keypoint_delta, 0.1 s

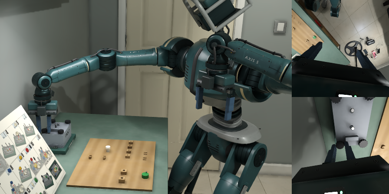R -403 573 1345, -1 100 1, 99 1 11, 27. L 219 357 1026, 0 100 0, 60 0 -80, 110. Base. Camera 671, 1 30 95, 100 -3 0

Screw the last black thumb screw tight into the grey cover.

R500500500500500501500500498 L500500500 B500500500
